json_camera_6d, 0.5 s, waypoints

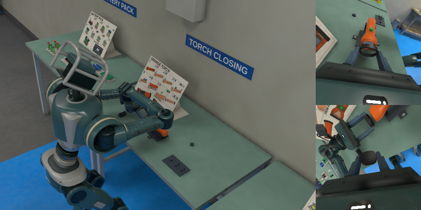R -167 15 1996, 4 49 87, 20 85 -49, 44. L -73 77 2107, 51 79 -34, -78 25 -57, 52. Base. Camera 1339, 5 -82 -58
{"right": {"position": [-0.167, 0.015, 1.996], "rotation": [0.978, -0.196, 0.065, 0.202, 0.847, -0.492], "gripper": 0.044}, "left": {"position": [-0.073, 0.077, 2.107], "rotation": [0.365, -0.558, -0.745, -0.781, 0.252, -0.571], "gripper": 0.052}, "base": [0.000, 0.000, 0.000]}

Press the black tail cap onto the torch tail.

{"right": {"position": [-0.067, 0.024, 1.936], "rotation": [0.931, 0.350, 0.107, -0.290, 0.883, -0.368], "gripper": 0.032}, "left": {"position": [-0.073, 0.076, 2.107], "rotation": [0.365, -0.558, -0.745, -0.781, 0.252, -0.571], "gripper": 0.039}, "base": [0.000, 0.000, 0.000]}
